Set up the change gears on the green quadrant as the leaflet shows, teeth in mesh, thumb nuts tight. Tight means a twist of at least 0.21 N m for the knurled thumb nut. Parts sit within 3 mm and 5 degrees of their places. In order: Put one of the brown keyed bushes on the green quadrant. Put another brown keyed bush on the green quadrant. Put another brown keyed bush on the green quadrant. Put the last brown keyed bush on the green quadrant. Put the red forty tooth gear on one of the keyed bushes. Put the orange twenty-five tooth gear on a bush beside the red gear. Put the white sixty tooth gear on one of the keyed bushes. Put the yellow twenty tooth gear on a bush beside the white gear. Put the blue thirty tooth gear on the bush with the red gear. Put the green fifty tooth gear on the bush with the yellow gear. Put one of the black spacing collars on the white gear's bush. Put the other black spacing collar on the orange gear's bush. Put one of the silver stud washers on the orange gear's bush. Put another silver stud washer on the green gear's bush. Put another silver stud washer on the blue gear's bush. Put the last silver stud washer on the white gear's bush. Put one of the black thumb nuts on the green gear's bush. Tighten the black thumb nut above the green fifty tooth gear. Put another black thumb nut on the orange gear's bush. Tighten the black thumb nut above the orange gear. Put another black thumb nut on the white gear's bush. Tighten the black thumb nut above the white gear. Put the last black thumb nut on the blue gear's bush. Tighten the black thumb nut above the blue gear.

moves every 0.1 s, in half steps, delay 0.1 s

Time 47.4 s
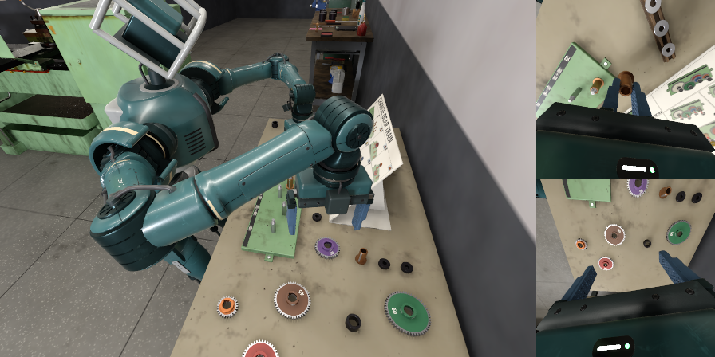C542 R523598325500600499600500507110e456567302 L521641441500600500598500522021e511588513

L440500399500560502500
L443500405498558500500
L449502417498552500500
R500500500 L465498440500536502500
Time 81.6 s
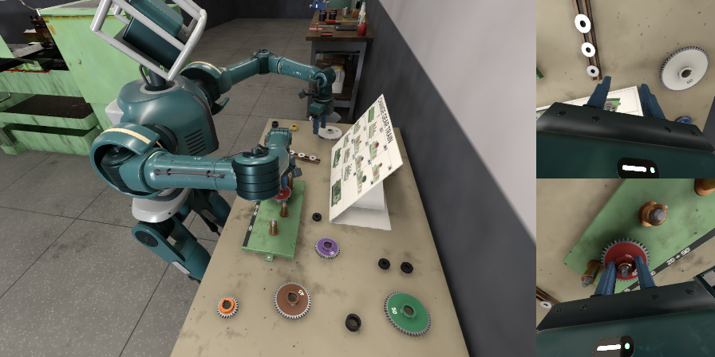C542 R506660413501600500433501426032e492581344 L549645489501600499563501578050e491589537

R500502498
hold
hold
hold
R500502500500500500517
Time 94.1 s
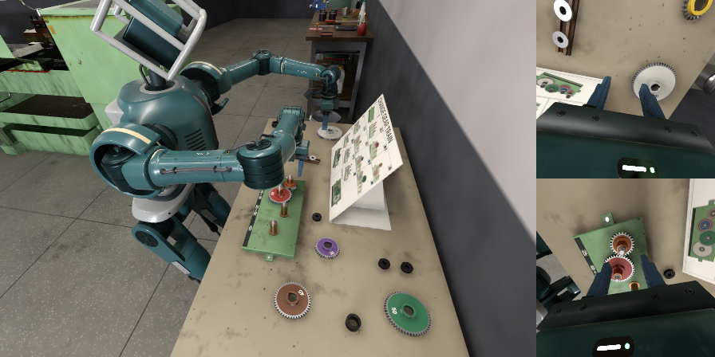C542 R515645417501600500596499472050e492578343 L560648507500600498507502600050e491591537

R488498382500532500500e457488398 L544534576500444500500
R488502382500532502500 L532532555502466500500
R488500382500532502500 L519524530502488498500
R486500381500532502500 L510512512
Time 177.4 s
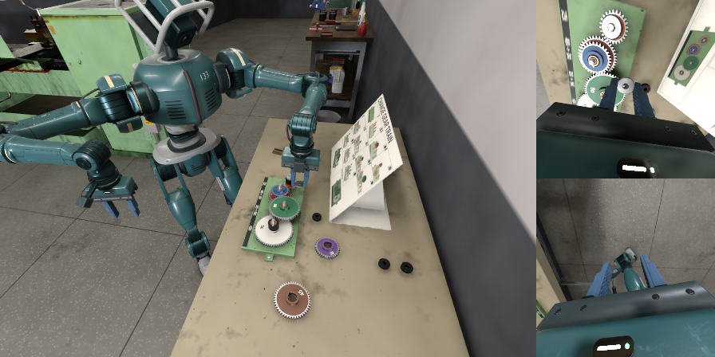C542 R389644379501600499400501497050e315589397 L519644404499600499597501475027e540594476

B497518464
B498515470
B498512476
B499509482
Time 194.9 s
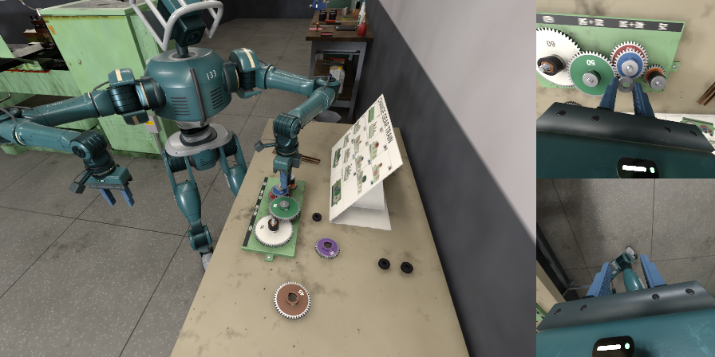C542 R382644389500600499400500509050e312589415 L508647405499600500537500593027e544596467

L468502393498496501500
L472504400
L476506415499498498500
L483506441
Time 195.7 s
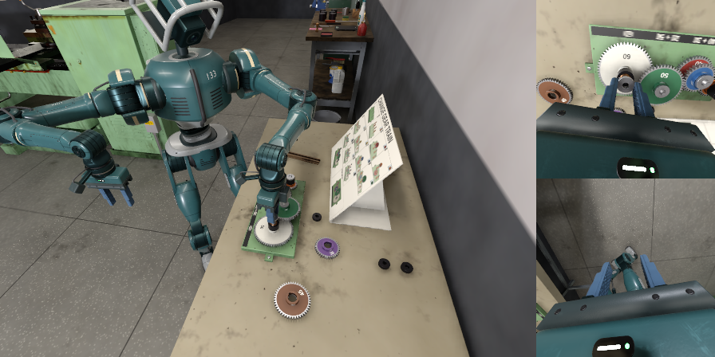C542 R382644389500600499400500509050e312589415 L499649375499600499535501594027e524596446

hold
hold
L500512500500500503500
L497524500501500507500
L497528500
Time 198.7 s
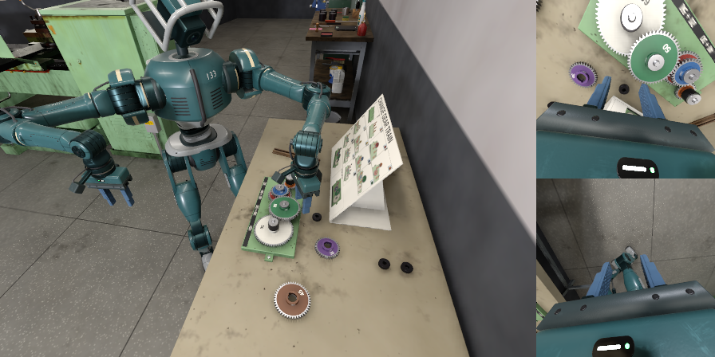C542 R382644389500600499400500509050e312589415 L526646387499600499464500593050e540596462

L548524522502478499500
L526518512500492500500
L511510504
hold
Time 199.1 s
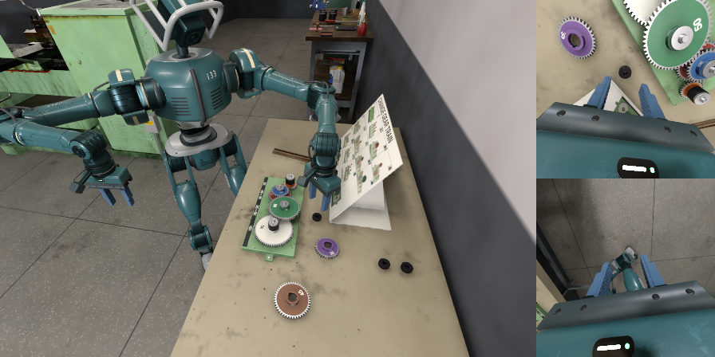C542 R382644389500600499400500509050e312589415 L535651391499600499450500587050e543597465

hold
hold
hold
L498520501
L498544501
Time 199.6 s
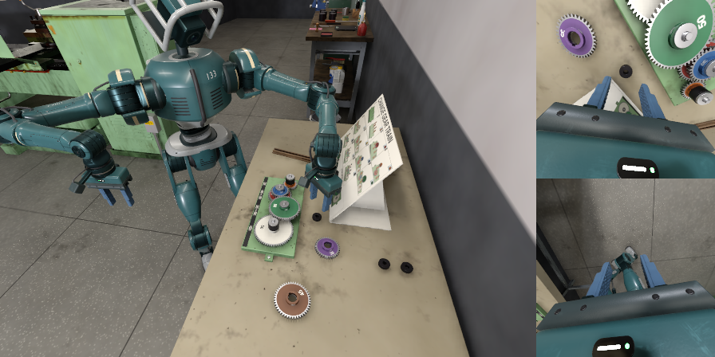C542 R382644389500600499400500509050e312589415 L535651390499600499451500587050e542598465

L500564500
L499572498499500498500
L498560501
L501536502
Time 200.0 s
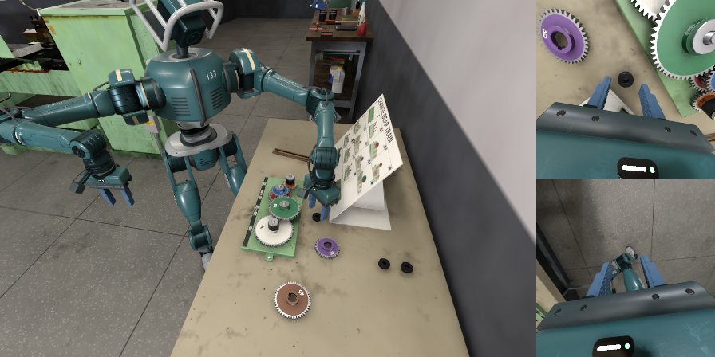C542 R382644388500600499400500509050e312589415 L535665391500600499451501587050e541604465

L500516500
hold
hold
L500498500500500500460
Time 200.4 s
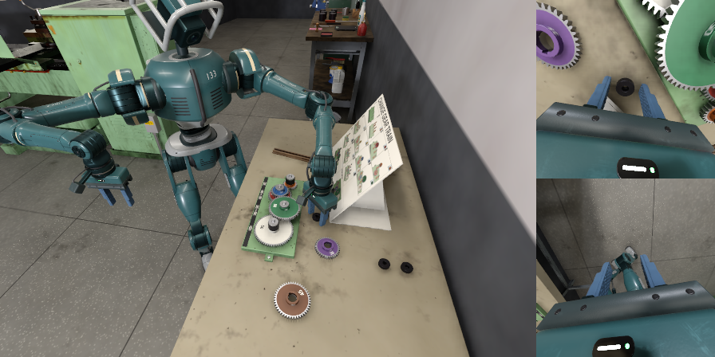C542 R382644389500600499400500509050e312589415 L535669391500600499451501587050e541605465

L500498500500500500460
L500500500500500500460
L500500500500500500462
hold
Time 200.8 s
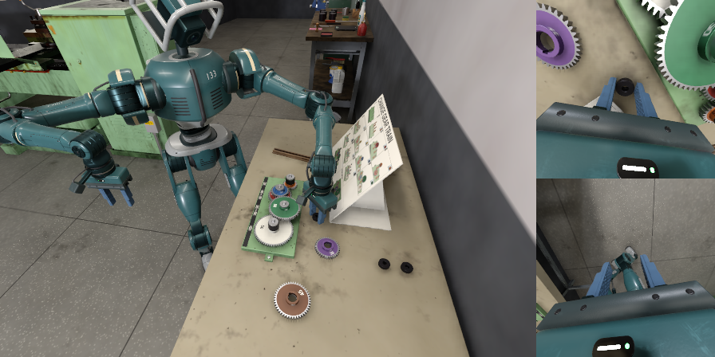C542 R382644389500600499400500509050e312589415 L535668391500600499451501587029e541605465

hold
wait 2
L500478500
L500454500
L492422499
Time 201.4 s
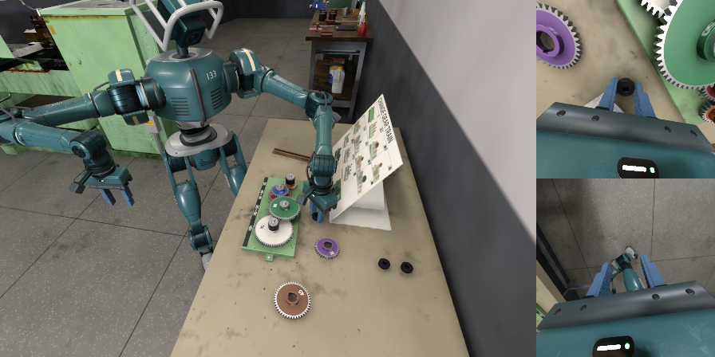C542 R382644388500600499400500509050e312589415 L535665391500600499451501587028e542603466

L476406503
L446420505
L417448508
L406476510503500500500
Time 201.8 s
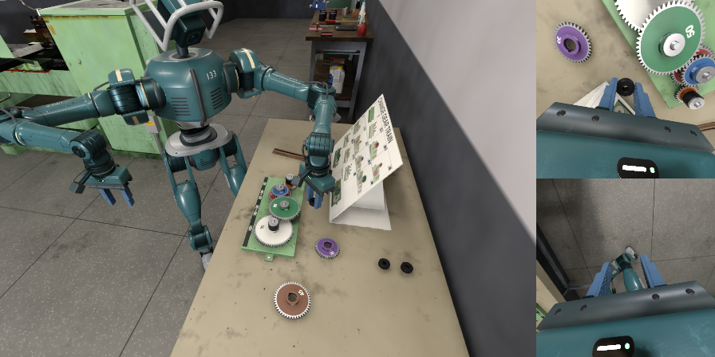C542 R382644389500600499400500509050e312589415 L526648392500600499451501587028e542597465

L409494511
L433506508
L461508504
L484504500
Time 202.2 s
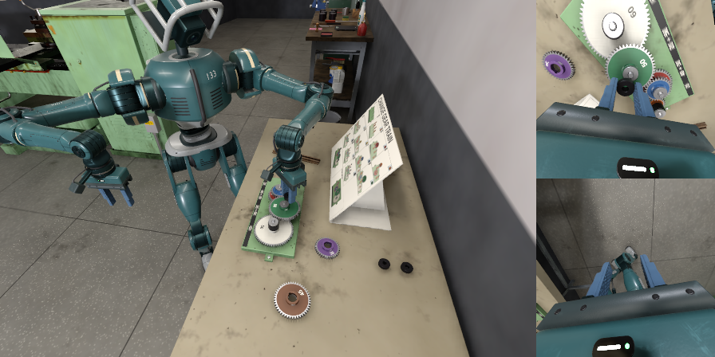C542 R382644388500600499400500509050e312589415 L509647394500600500451500587028e540597461

L494502500
hold
hold
hold
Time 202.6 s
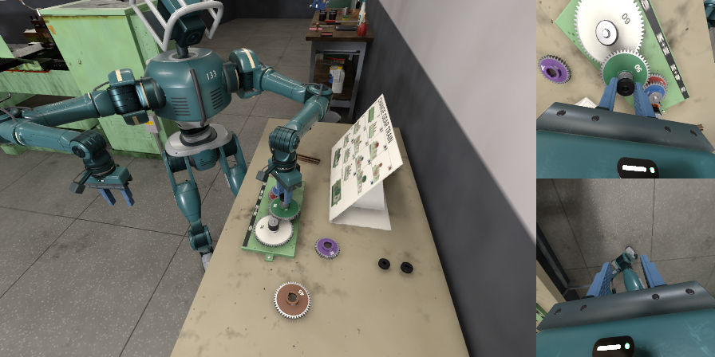C542 R382644389500600499400500509050e312589415 L508647394500600500451500587028e539597461

L500508500498500501500
L500516500
L501518502
L500514500
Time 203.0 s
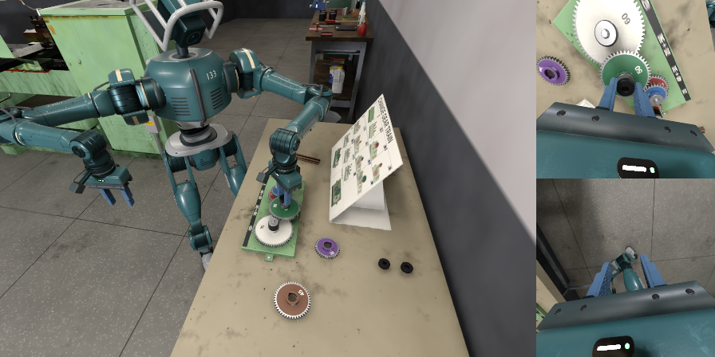C542 R382644389500600499400500509050e312589415 L508650394499600499451500587028e540599462

L500506500
hold
hold
L500504500500546500500
L500504500500594500500
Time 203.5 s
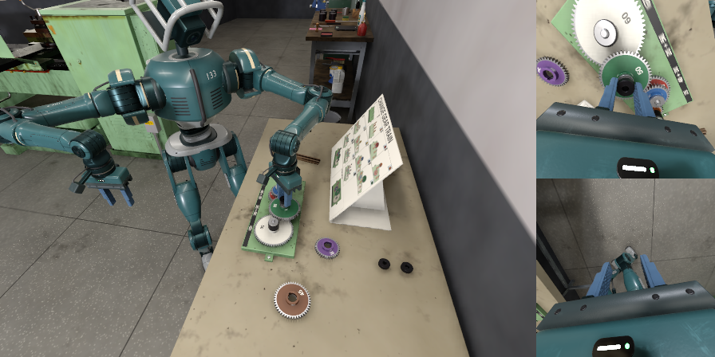C542 R382644389500600499400500509050e312589415 L508651394499600499455500589028e540599462

L500504500500610500500
L500504500500612500500
L500504500500612500500e501492502
L502504499499610498500
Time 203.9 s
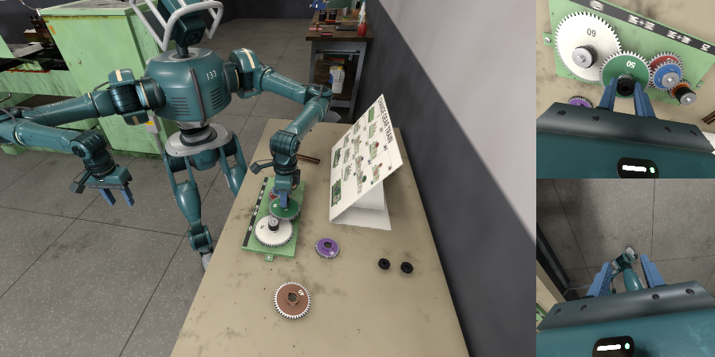C542 R382644389500600499400500509050e312589415 L508651394499600499534501594028e540598462

L502502499499612498500
L502502499499612498500
L502502499499612498500
L502502499499612498500
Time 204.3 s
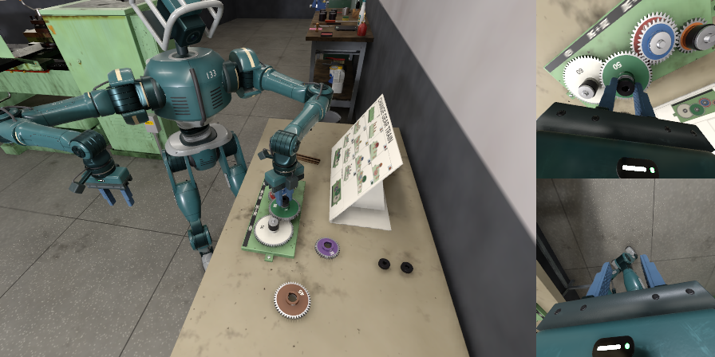C542 R382644389500600499400500509050e312589415 L508651394499600499593501537028e540597462

L500502497500612497500
L500502497500612497500
L499502498499612498500
L499502498500612500500
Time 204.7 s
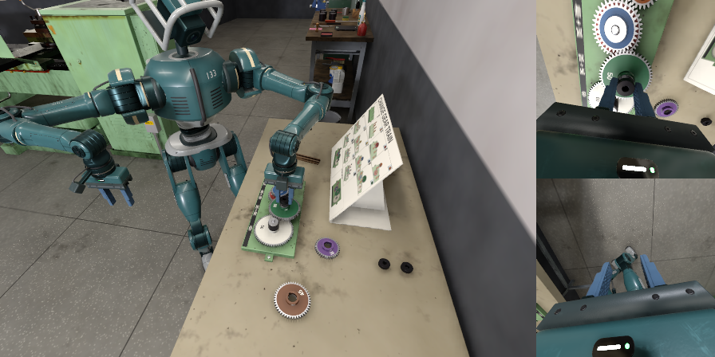C542 R382644389500600499400500509050e312589415 L508651394500600499590500456028e540596462

L499502498500612500500
L499502498499610498500
L499502498499610498500
L499502498500612500500
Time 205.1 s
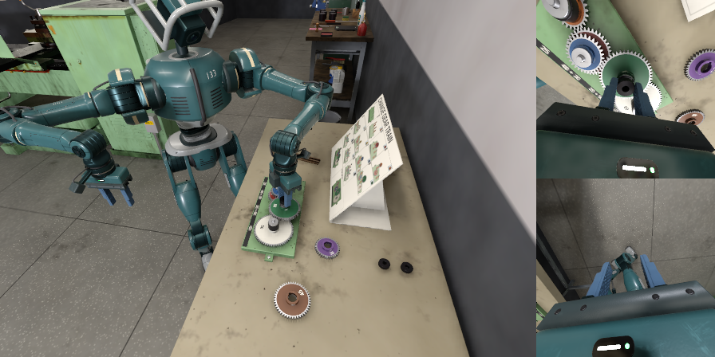C542 R382644389500600499400500509050e312589415 L508651394499600499527499404028e540596462

L499502498500612500500
L499502498500610500500
L497502500500612500500
L497502500500612500500
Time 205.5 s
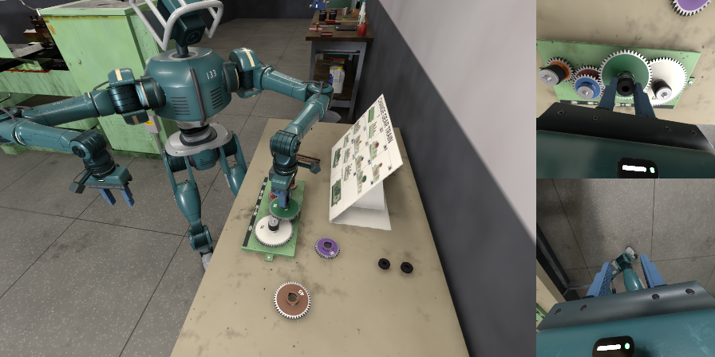C542 R382644389500600499400500509050e312589415 L508651394499600499446499416028e540595462

L498502501500610500500
L498502501500610500500
L498500501500610500500
L498500501500604500500
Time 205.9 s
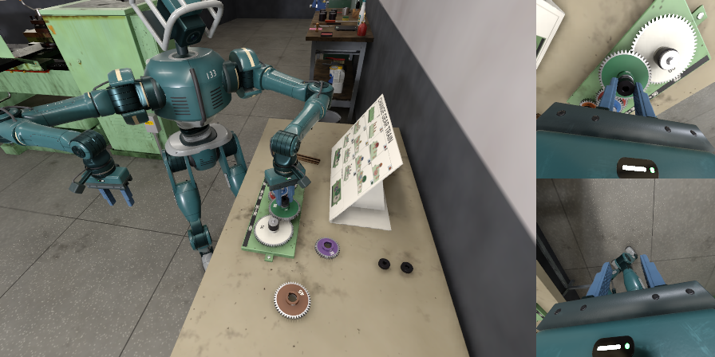C542 R382644388500600499400500509050e312589415 L508651393499600499401498484028e540595462

L500500500500564500500
L500500500500522500500
hold
hold
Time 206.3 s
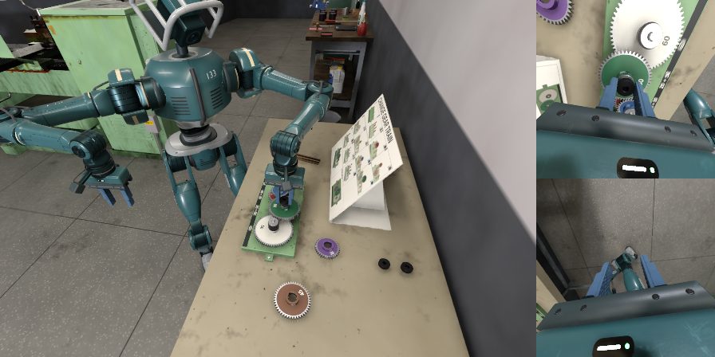C542 R382644389500600499400500509050e312589415 L508651393498600499403499523028e540595462

L500500500500452500510
L500500500500402500508
L500500500500384500500e501496502
L500500500500384500500
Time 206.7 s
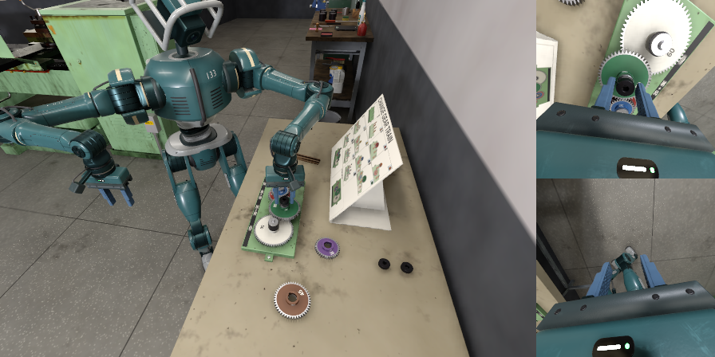C542 R382644389500600499400500509050e312589415 L508651393499600499403498477036e540595462

L500500500501384502500
L500500500501384502500
L500500500501382502500
L500500500500382500500
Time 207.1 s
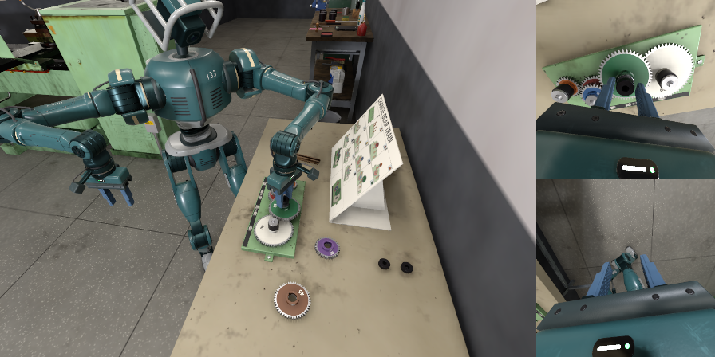C542 R382644389500600499400500509050e312589415 L508651393498600499457499410036e540595462

L500502500502384499500
L500500500501384502500
L500500500501384502500e501494502
L500500500500384500500
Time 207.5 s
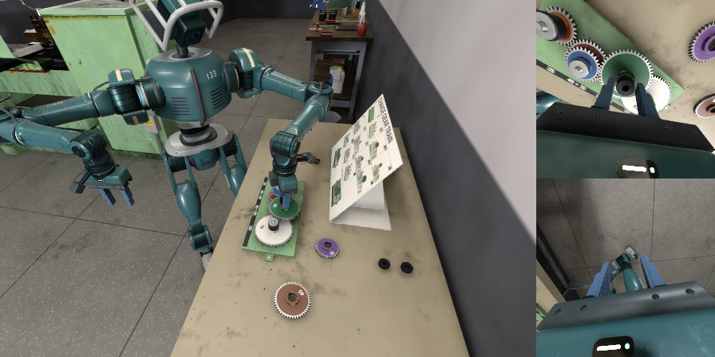C542 R382644388500600499400500509050e312589415 L508651393498600500543500410036e540596462

L500500500500384500500
L500500500501384502500
L500500500501384502500
L500500500502382499500
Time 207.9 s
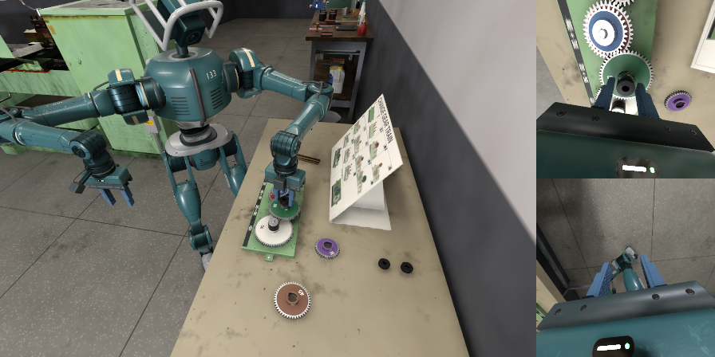C542 R382644389500600499400500509050e312589415 L508651393498600499597502475036e540596462

L500500500502382499500
L498500501500384500500
L500500500501384502500
L500500500501384502500
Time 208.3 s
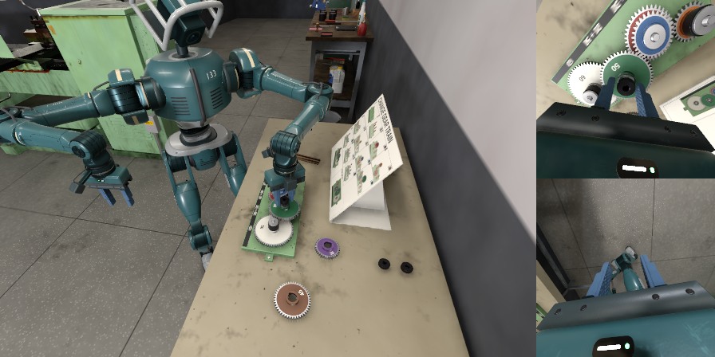C542 R382644389500600499400500509050e312589415 L508651394498600499580502560036e540597462

L500500500500384500500
L500500500502384499500
L500500500501384502500
L500502500501384502500e500500500
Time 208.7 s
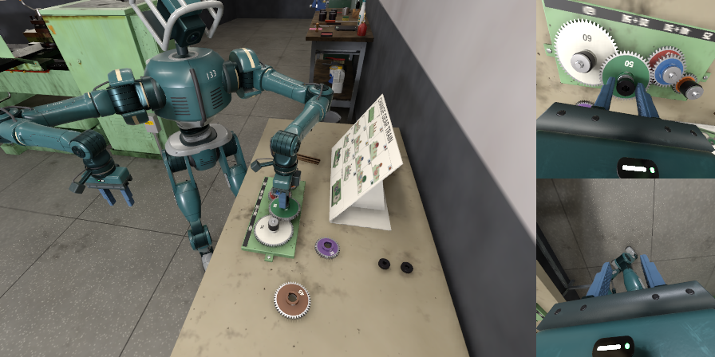C542 R382644389500600499400500509050e312589415 L508651393498600499504501600036e540598462

L498502501501384502500
L498502501500400500464
L500502500502482499500
L500500500500568500500
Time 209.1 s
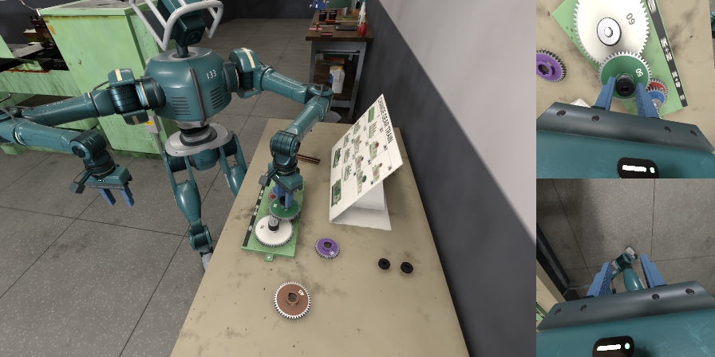C542 R382644388500600499400500509050e312589415 L508651394499600498436500577029e540598462

L498500501500610500500
L498500501500618500500
L498500501499618498500
L498500501497616500500
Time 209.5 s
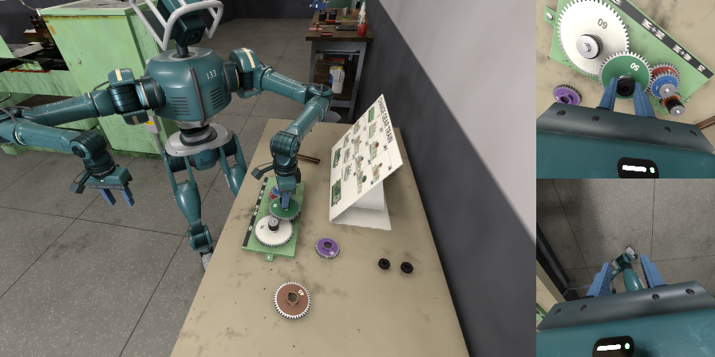C542 R382644388500600499400500509050e312589415 L508651394498600499511501599028e540598462

L498500501498616501500
L497500500498616501500
L497500500498618501500
L497500500498618501500
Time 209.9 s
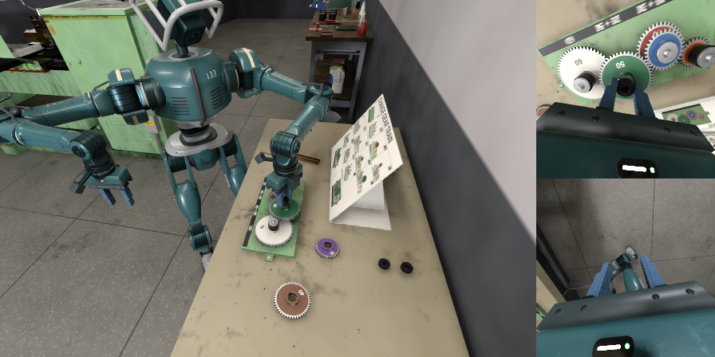C542 R382644389500600499400500509050e312589415 L508651394498600500584501555028e540597462

L497500500498616501500
L497500500498616501500
L497500500498616501500
L497500500498618501500
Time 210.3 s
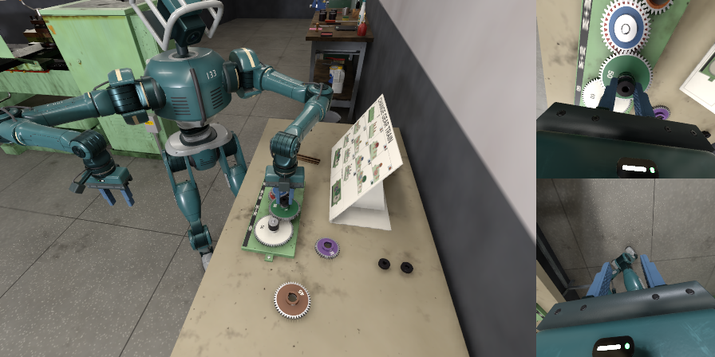C542 R382644388500600499400500509050e312589415 L508651394499600500595501470028e540597462

L497500500498618501500
L497500500498616501500
L497498500498616501500
L497498500498618501500
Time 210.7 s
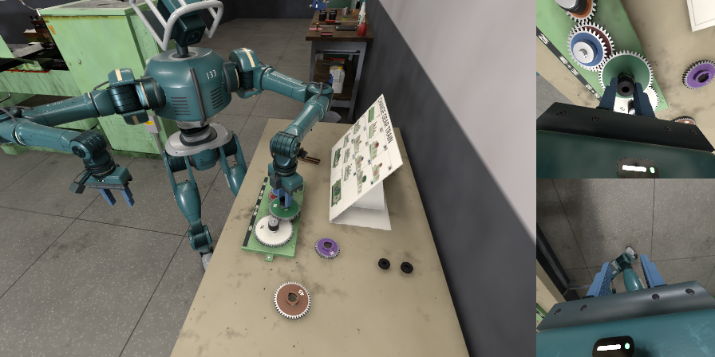C542 R382644388500600499400500509050e312589415 L508652394499600500537500407028e540596462

L497498500498618501500
L497498500498616501500
L497498500498616501500
L497498500498618501500
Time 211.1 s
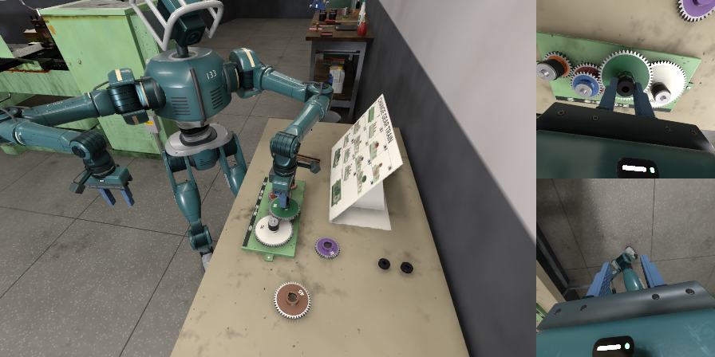C542 R382644388500600499400500509050e312589415 L508652394499600500452499412028e540596462

L497498500498618501500
L497498500498616501500
L498498501498616501500
L498498501498608501500
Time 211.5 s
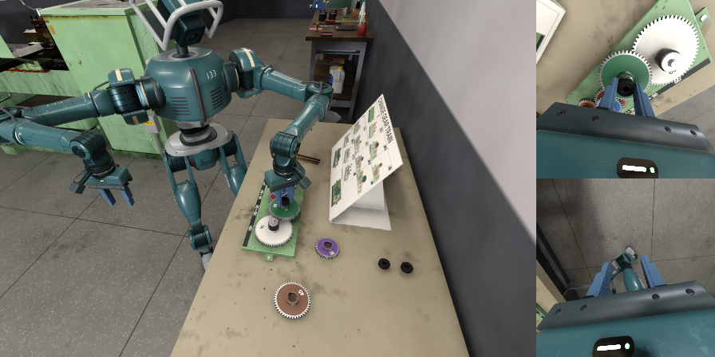C542 R382644388500600499400500509050e312589415 L508652393499600500402499482028e540595462

L498498501498568501500
L498498501498524501500
hold
L498498501500500500500
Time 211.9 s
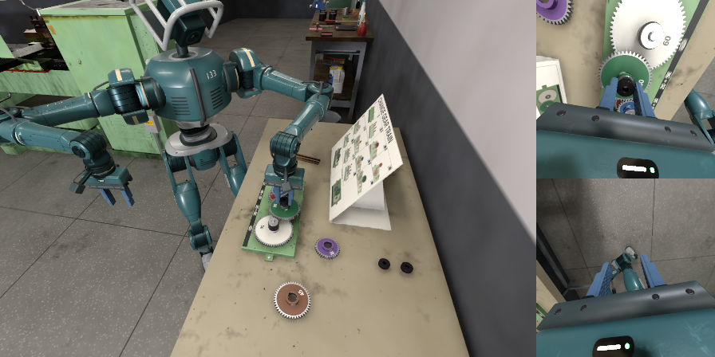C542 R382644388500600499400500509050e312589415 L508652393499600499403499524028e540595462

L498498501500492500510
L498498501500450500508e501492502
L500498500500406500500
L500500500501386502500
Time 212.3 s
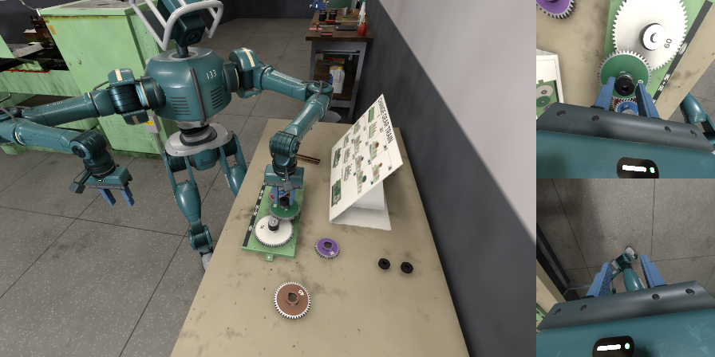C542 R382644389500600499400500509050e312589415 L508651394499600499400499498036e540594462

L500502500500384503500
L500500500498384501500
L500498500500384500500
L500500500501384502500
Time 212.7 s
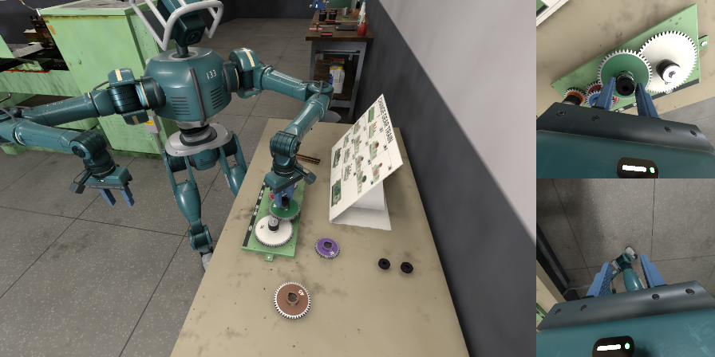C542 R382644389500600499400500509050e312589415 L508651394499600499438498422036e540595462

L500500500501384502500
L500500500500382500500
L500500500500384500500e501496502
L500500500500384500500
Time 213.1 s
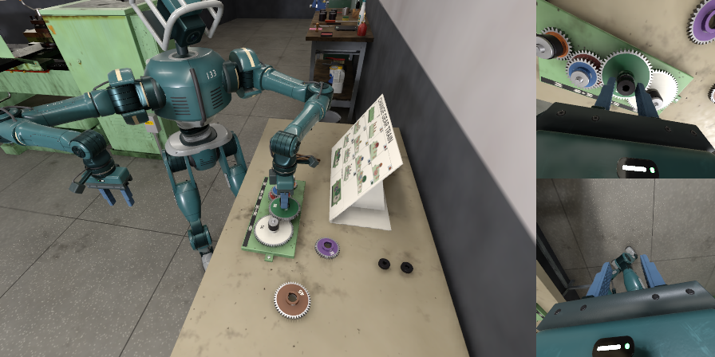C542 R382644389500600499400500509050e312589415 L508651394499600499522499402036e540596462

L502500499500384500500
L500500500500384500500
L500500500500384500500
L500500500500384500500
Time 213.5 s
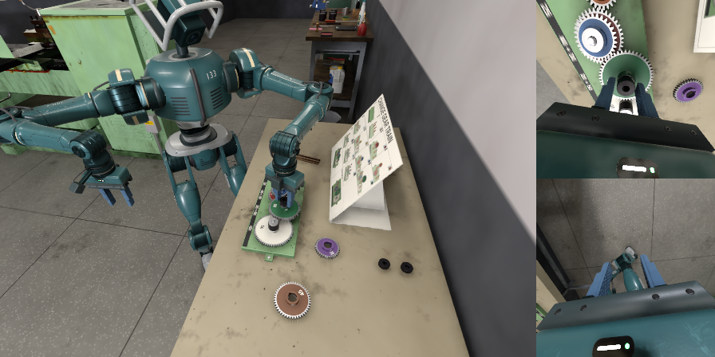C542 R382644389500600499400500509050e312589415 L508651394499600499589500455036e540596462

L500500500500382503500
L500500500500384503500
L500500500500384500500
L500500500502384499500
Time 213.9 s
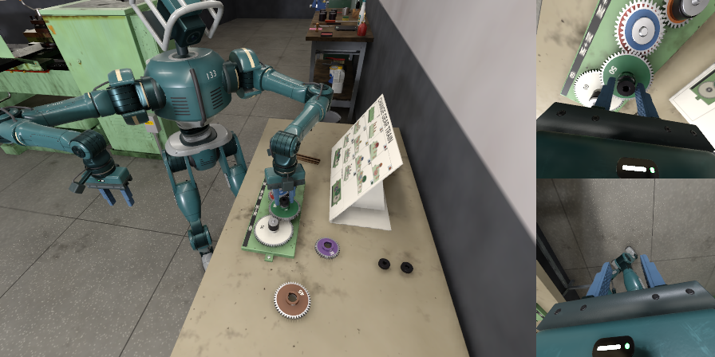C542 R382644389500600499400500509050e312589415 L508651394499600499591502540036e540597462

L498500501501384502500e500500500
L500500500500384500500
L500500500500384500500
L499500498500384500500
